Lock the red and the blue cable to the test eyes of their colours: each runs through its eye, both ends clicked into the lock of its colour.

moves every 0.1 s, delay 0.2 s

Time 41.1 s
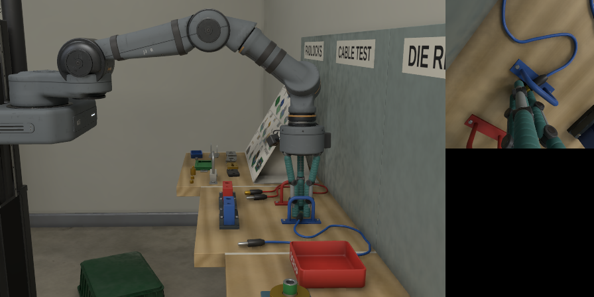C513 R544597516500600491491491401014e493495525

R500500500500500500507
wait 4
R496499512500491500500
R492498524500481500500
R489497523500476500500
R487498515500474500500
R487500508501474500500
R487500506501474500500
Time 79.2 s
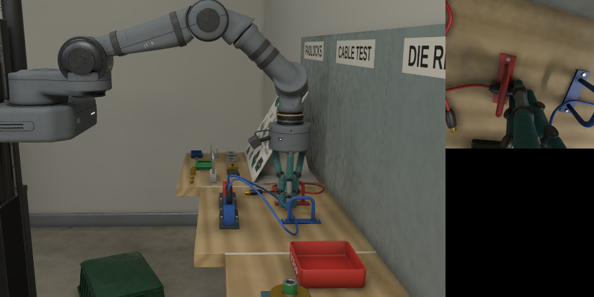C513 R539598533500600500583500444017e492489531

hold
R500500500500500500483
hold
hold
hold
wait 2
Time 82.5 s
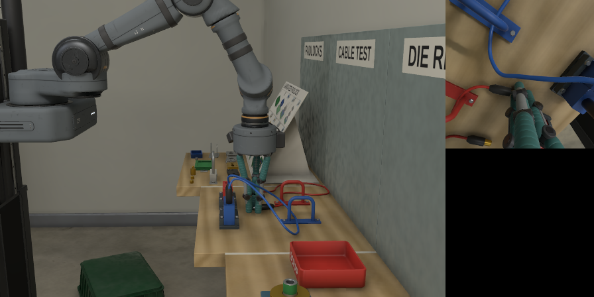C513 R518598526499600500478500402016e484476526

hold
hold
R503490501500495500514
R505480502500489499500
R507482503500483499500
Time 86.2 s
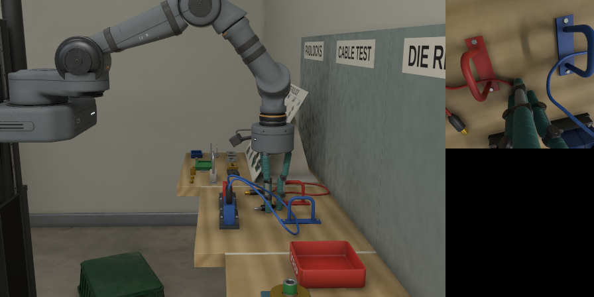C513 R529598529500600500552500414021e488481528

hold
hold
hold
hold
R498485501496503495500
R494471501492506491500e478468511
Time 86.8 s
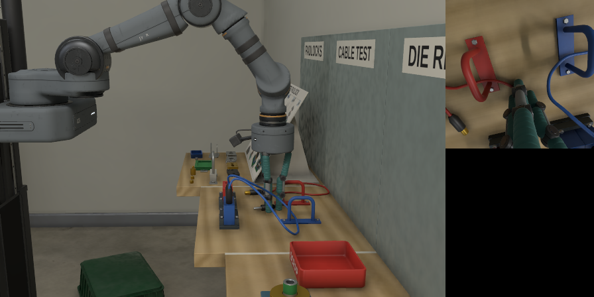C513 R529598529500600500552500414019e488481528

R490471502488508490500
R488478503486509490500e478479523
R489482505484510489500e477488526
R488482505482512488500e477494530
R485482504481513486500
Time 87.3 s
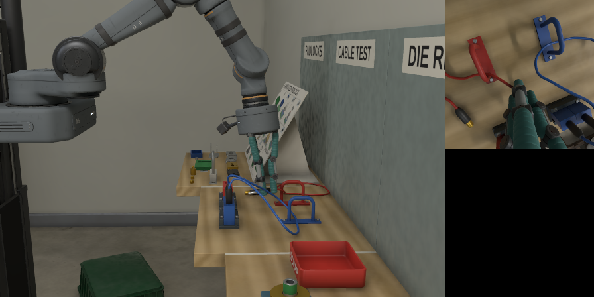C513 R524586530516597480538475411019e475468538

R483483504481512483500
R483484505483511479500
R483486505486509476500
R482489504490507474500
R483492503494504473500
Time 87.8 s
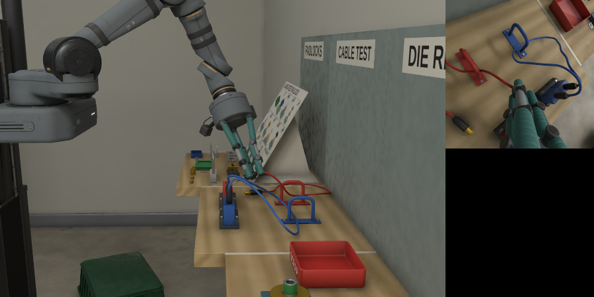C513 R516576533537576446505440420019e463471556

R485495503497501472500
R486497503501499472500
R487498502503497472500
R488499501505496472500
R489500502506495472500
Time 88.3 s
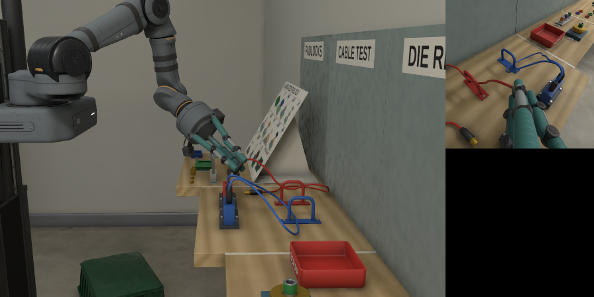C513 R507573534567544440470442424019e449485569

R490502502506495473500
R491504501505495474500
R493504501504496477500
R495503501502497483500
R498501500501499492500
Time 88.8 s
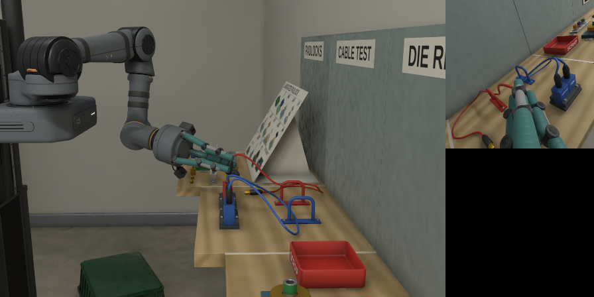C513 R502574535586509450455470416019e440511578

hold
hold
hold
hold
R500501500
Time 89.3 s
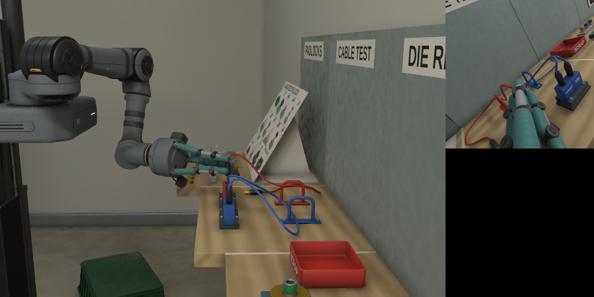C513 R501574535588500452453476415019e440515578

R500502500499500500500
R500503500498500501500
R500504500498500502500
R500504500498500501500
R500504500
R500505501
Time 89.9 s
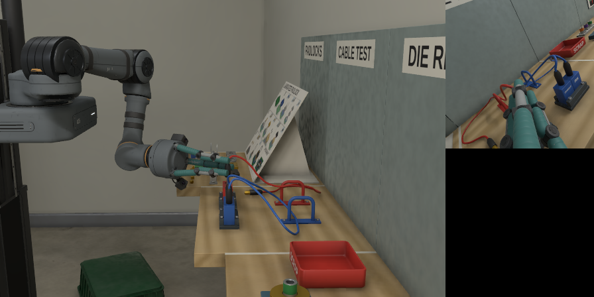C513 R501576535588500452454473416019e440517579

R500506500
R500506500500500501500
R500505500
R500506500
R500507501
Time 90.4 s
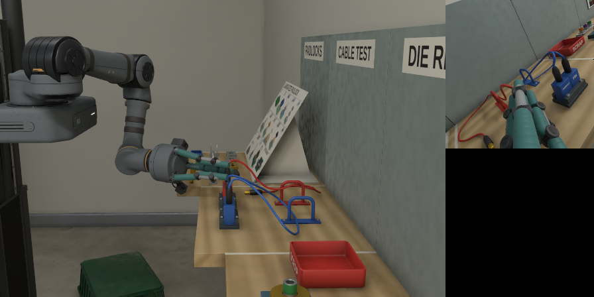C513 R501578535587500451453472416018e440520579

R500507501
R500507500
R501509500
R501510500
R501511500
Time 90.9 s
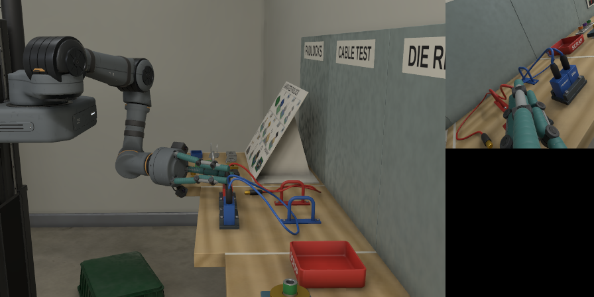C513 R501580535587499451453473416018e440523579

R501510500
R501513500
R501501500500500500500
R501501500500500503500
R501501500501500503500
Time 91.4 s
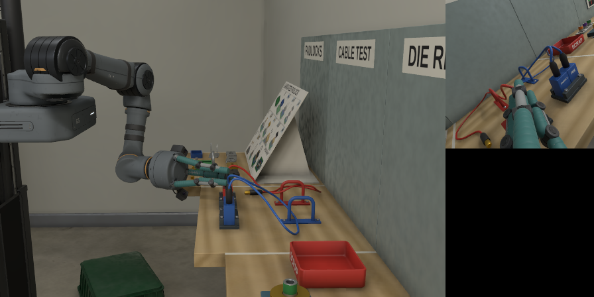C513 R501581535587496451452474416018e440526579

hold
hold
hold
R500500500501500502500
R500499500
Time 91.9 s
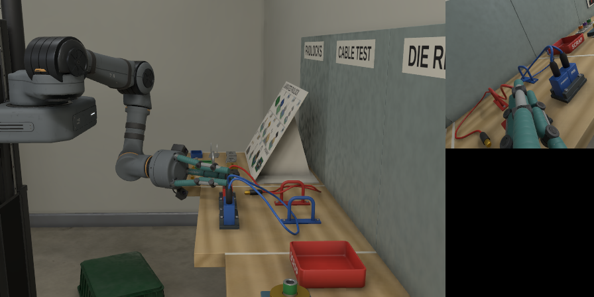C513 R501581535587499451453473416018e440524579

hold
hold
hold
R500499500500500499510
hold
hold
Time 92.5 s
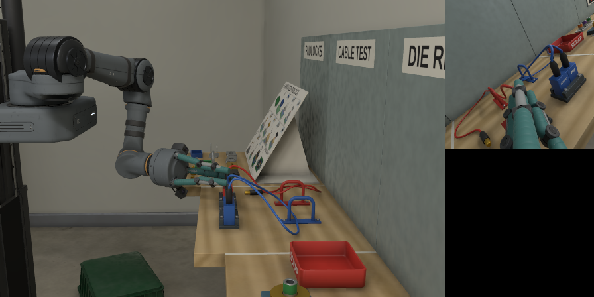C513 R501581535587501451454472416019e440522579

R500500500
hold
hold
R495498504499500503500
R486495511499501507500
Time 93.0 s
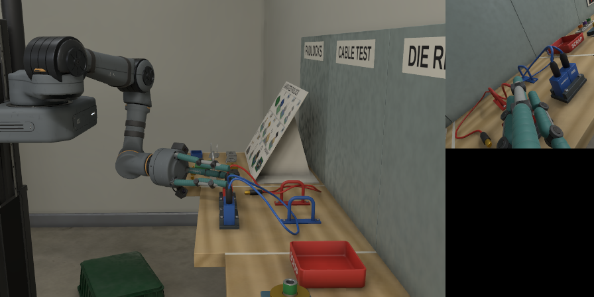C513 R501581535587500451453473416029e440522579

R487491514498503514500
R498487512497504522500
R508487509496506527500
R512488508495507527500
R513490510495506527500e526450491
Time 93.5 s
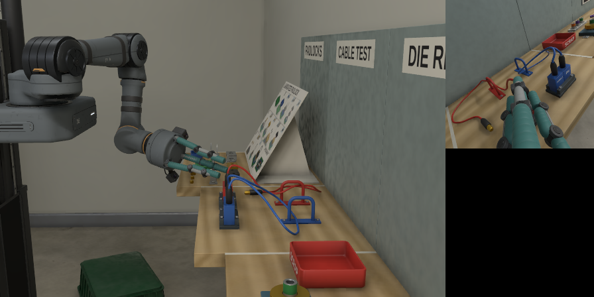C513 R498576541580525446460455420029e438498579

R513492511495505528500e528457491
R514493512497503528500e527463488
R515495512500501528500
R516497512503499528500
R518500513506497527500
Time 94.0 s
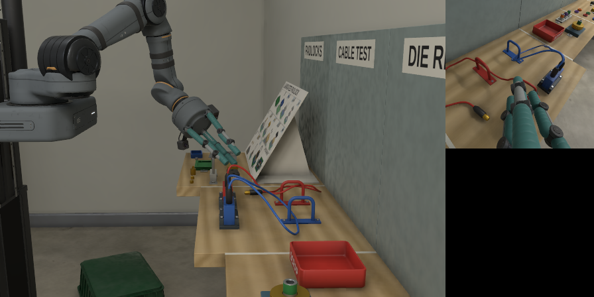C513 R506571547553558438485435426029e453475573

R519503514510494525500
R519506514513492523500
R518509513517490520500
R517513512519488517500
R515518509521487516500
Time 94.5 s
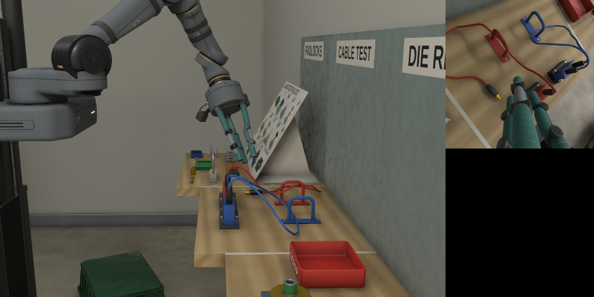C513 R516574555525587458522453414029e466466561

R513522508521487515500
R512523505519488513500
R509522504515490512500
R504516502510493509500
R500508501505496505500
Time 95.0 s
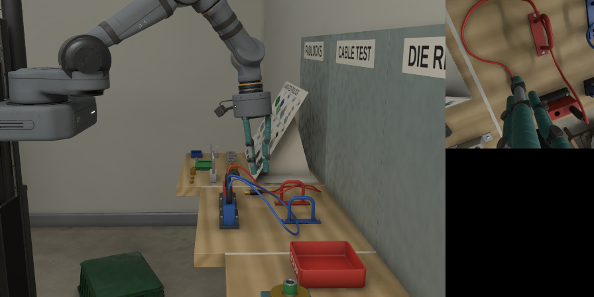C513 R523585560504600495548493413029e479471548

hold
hold
hold
hold
R500507499500508500506
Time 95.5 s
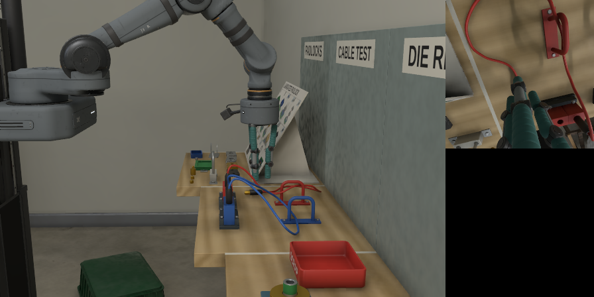C513 R523587560500600500551499414029e481473547

R500513498500515500500
R501516498501516500500
R501515499501514500500
R500513498500508500500
R500511500500503499500
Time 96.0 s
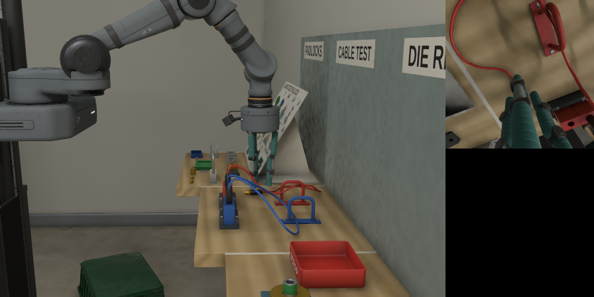C513 R524593559500600500531500405035e484477547

R500511500
R499509500500500500500
R500505500
hold
hold
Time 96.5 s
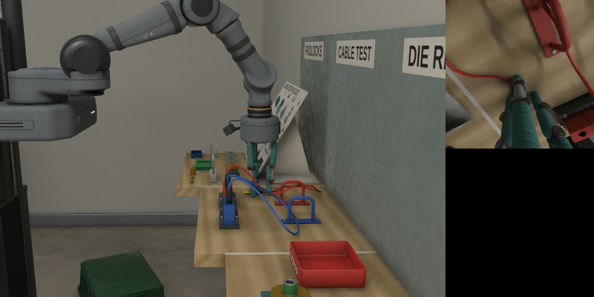C513 R523598559500600500528500404035e485480547

R500502500500500500466
hold
hold
hold
hold
hold
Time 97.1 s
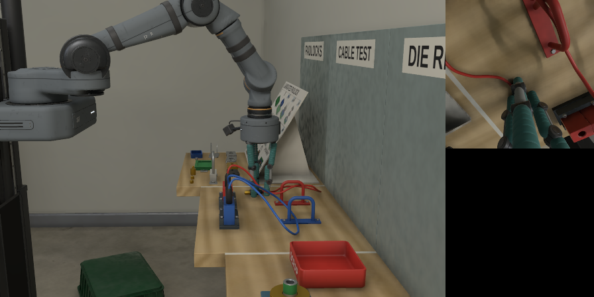C513 R523598559500600500528500404021e485481547

hold
hold
hold
hold
R499486499497501495500e487488501
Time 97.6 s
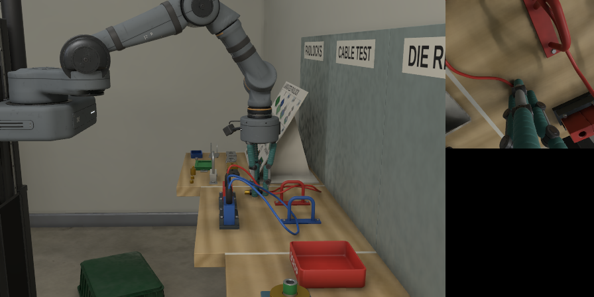C513 R523598559500600500528500404019e485481547

R497473498493503491500
R491469495488505488500
R488473494483506486500
R487478494480507485500
R488480493478507485500
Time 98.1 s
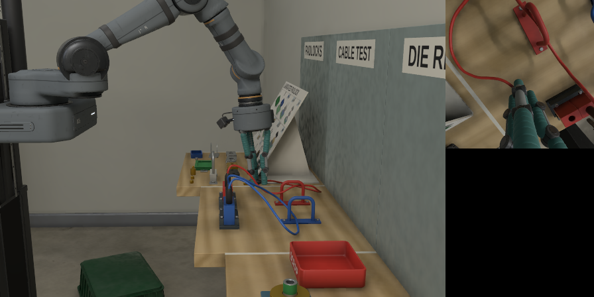C513 R521587557514598487521484404019e473469552

R487482491479507483500
R487484491482506480500
R486486490485505478500
R486488489488503477500
R487492490492501475500
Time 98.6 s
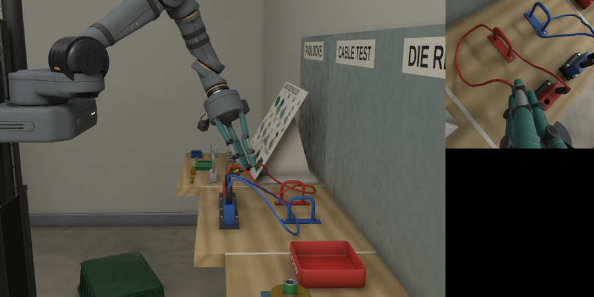C513 R513577553540578452499448415019e460471567

R488495491496499474500
R488497492499497474500
R489498492502495474500
R491500493504494474500
R492501494505494475500
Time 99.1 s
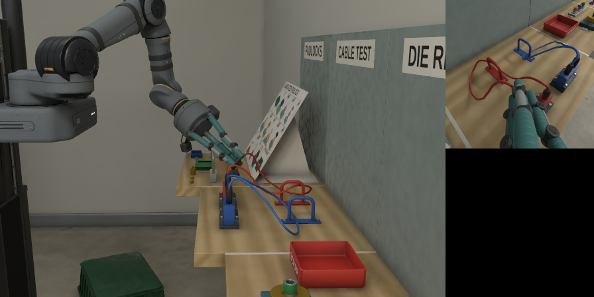C513 R507574548571545447473447419019e445485576

R492503494505493475500
R492505494504493476500
R494506495503495479500
R496505497502497484500
R498503498501499491500
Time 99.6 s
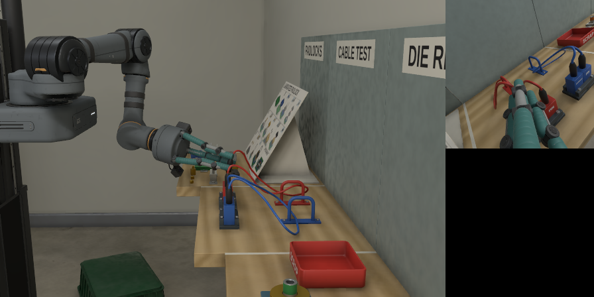C513 R502575544591510460465469412019e437512582

hold
hold
hold
hold
R499501500
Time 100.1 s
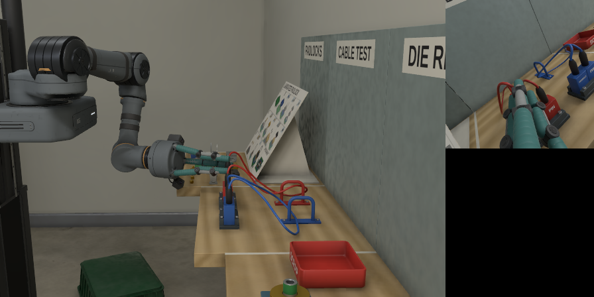C513 R501576544592500461463475411019e437518583

R499502499
R499502499
R500502500500501501500
R500504500
R500505500
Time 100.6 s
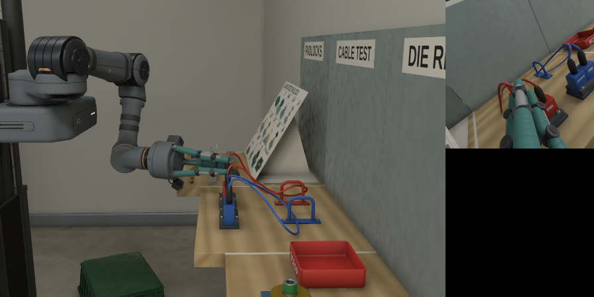C513 R501577543592501461462474411019e436519583

R500506500
R500506500
R500506501
R500506500
R500507500
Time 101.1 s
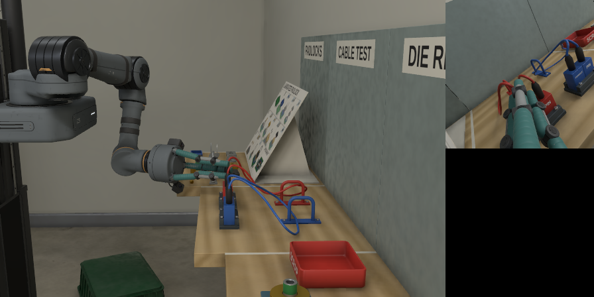C513 R501580543592500460462474411019e436522583

R500508500
R500509500
R501511500
R501510500
R501512500
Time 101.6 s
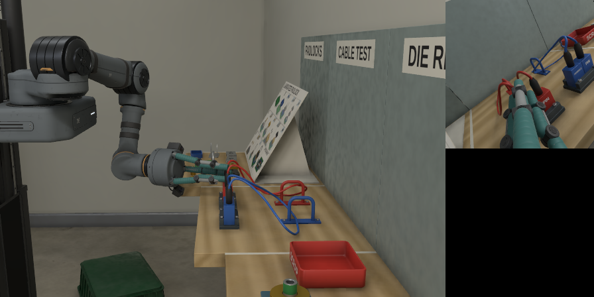C513 R501582543592498460461475411018e436525583

R501501500500500500500
R501501500500500503500
hold
hold
hold
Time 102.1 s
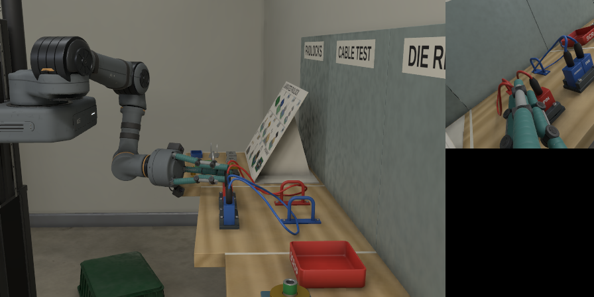C513 R501582544592499460461475411019e436524583

hold
R500501500500499502500
R500500500
R500499500
hold
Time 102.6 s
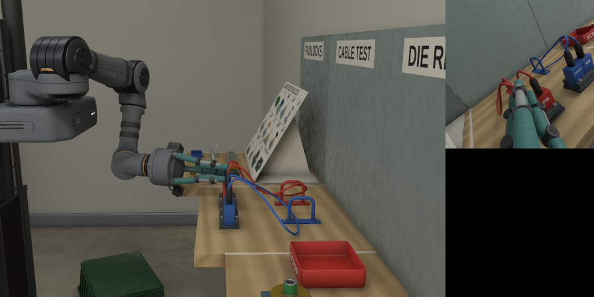C513 R501582544592500461463474411019e436523583

hold
hold
R500499500500500500510
R500499500500500500507
hold
hold
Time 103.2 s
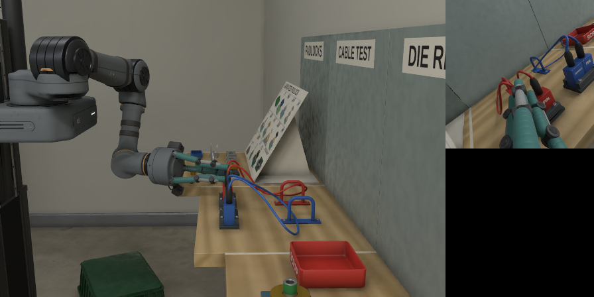C513 R501581544592501461463474411024e436522583

hold
Re502503510
Re503505516
Re503504517
R499500500e501505516
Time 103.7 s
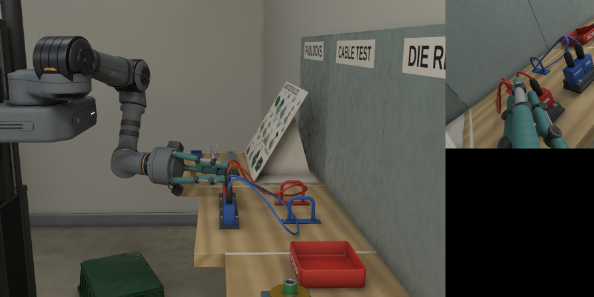C513 R501581544592501461463474411026e437524586

R488497505
R475494510
R477479509
R489461505500501500500
R496452502
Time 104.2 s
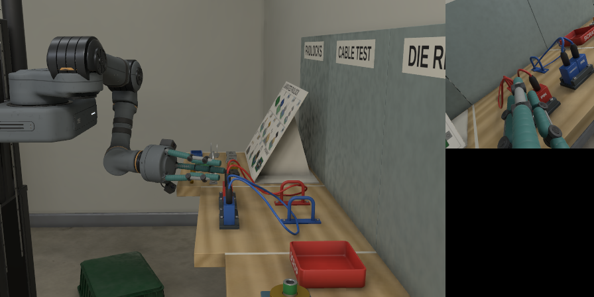C513 R493577547592500462463474411026e427520593

R497451501
R497457501
R497465501
R499479500
hold
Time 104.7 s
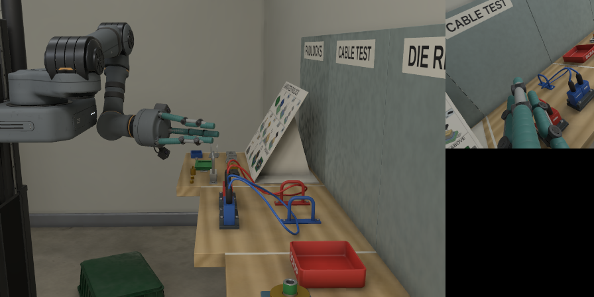C513 R492553547592502461463474411026e425495592

R500499500
hold
hold
hold
hold
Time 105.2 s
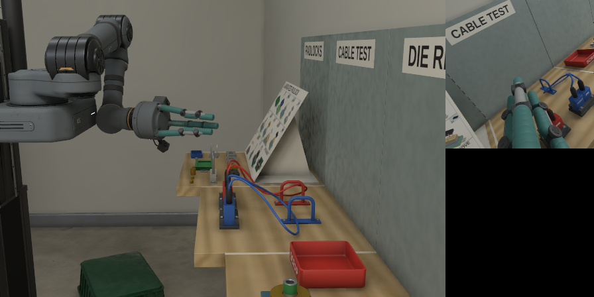C513 R491551547592501461462474411026e425494591

hold
hold
hold
hold
hold
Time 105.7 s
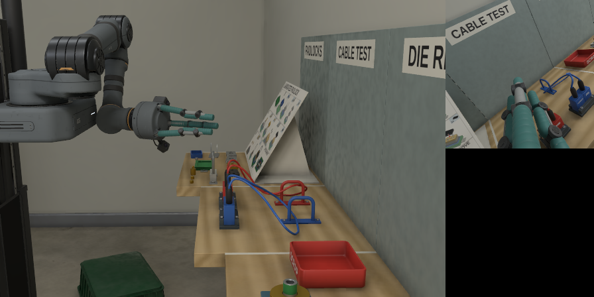C513 R492551547592501461462474411026e425494591

hold
hold
hold
hold
hold
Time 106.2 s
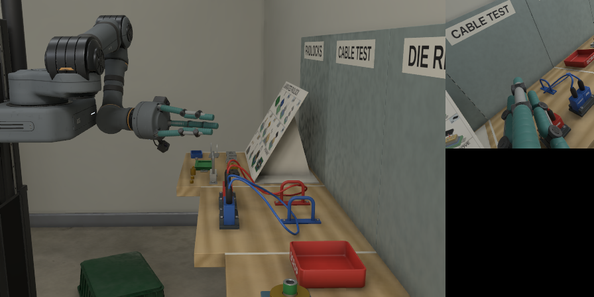C513 R492551547592501461462474411026e425494591

done
